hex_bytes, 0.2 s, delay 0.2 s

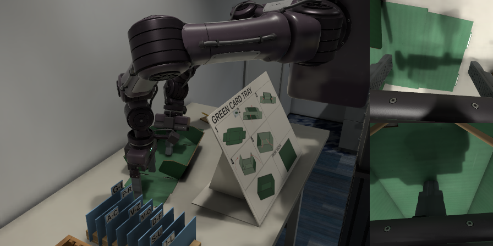R -58 596 1057, -12 90 -41, 96 1 -27, 0. L -114 571 846, 2 100 6, -22 7 -97, 110. Base. Camera 614, 0 42 91, 100 1 0

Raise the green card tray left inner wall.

800800800800800800FFF804801808808801815000800800800
